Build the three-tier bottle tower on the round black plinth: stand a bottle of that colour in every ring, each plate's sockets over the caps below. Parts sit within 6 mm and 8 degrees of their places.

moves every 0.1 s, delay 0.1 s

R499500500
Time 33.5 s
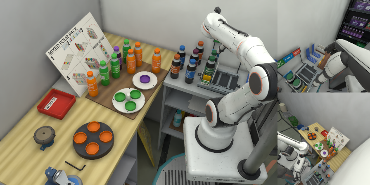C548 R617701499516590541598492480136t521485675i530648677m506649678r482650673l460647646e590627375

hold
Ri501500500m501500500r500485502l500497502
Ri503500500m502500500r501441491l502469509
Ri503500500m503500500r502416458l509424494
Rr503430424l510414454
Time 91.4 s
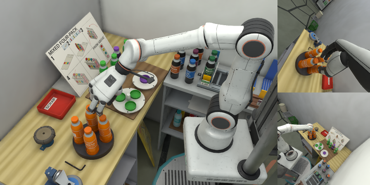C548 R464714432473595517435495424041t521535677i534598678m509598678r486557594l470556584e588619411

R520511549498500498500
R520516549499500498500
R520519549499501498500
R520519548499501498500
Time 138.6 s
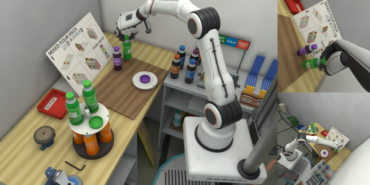C548 R481729569498593536400496502021t522546676i534589677m509588678r486558583l470558575e560638461

R500495499
Rr499502498l500501498
hold
hold
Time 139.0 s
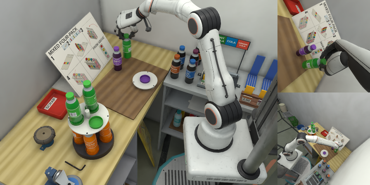C548 R481728569498593536400497502021t522546676i534589677m509588678r486559580l469559573e560637461

R501492499r500502499
R501484499
R501472499
R500462498500499500500
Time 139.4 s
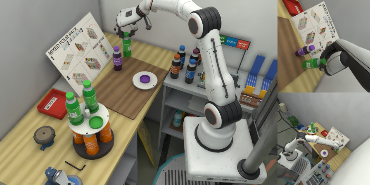C548 R481722569498593536400497502021t522546676i534589677m509588678r486561580l469559572e561636460

R500452495500498500500
R499448491500497499500
R498446485500495499500
R497447480500494500500
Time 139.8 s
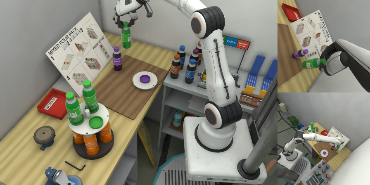C548 R481701565496593536400497497021t522546676i534589677m509588678r486561580l469559572e563633456

R496452473499494500500
R495455466499494500500
R494461460499494500500
R493465455499494500500
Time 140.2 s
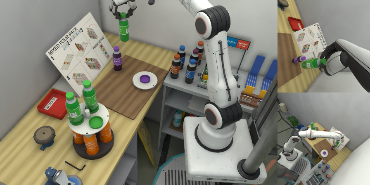C548 R478682552493593536401497488021t522546676i534589677m509588678r486561580l469559572e565628447

R492472452499494500500
R491477449499493500500
R492480448499493500500
R492480448499494500500
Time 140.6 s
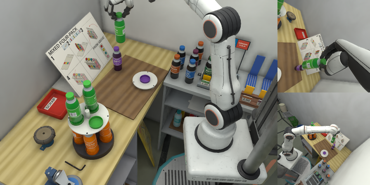C548 R475672531489593535402497479021t522546676i534589677m509588678r486561580l469559572e569623435

R492481447499494499500
R492482448499493499500
R491481447499493500500
R492481448498494500500
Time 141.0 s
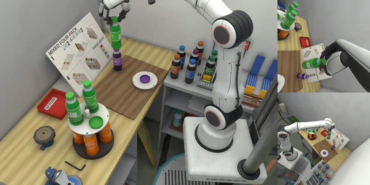C548 R471664509487593534405497470021t522546676i534589677m509588678r486561580l469559572e575620424

R492481447498494500500
R491481448499493500500
R491481448499493500500
R492482448499494500500
